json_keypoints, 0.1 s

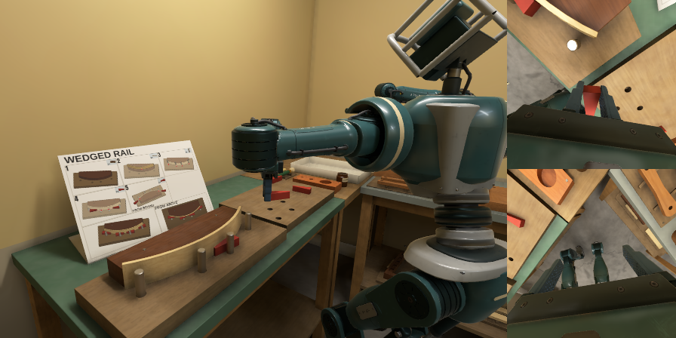R 391 -143 251, 0 0 -100, 0 -100 0, 110. L 269 393 131, 1 0 -100, 96 -28 1, 29. Base. Camera -487 716 437, 91 -33 -26, -34 -94 2
{"right": {"points": [391.0, -143.5, 371.1, 391.0, -78.4, 251.2, 390.9, -208.4, 251.1]}, "left": {"points": [267.4, 392.8, 250.6, 292.3, 386.1, 130.9, 245.7, 399.6, 130.3]}, "base": [0.0, 0.0, 0.000]}

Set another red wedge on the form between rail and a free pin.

{"right": {"points": [391.0, -143.6, 371.3, 391.1, -78.6, 251.4, 391.0, -208.6, 251.3]}, "left": {"points": [228.3, 446.3, 249.6, 238.8, 445.8, 129.6, 218.9, 448.1, 129.5]}, "base": [-0.1, 0.0, 0.000]}
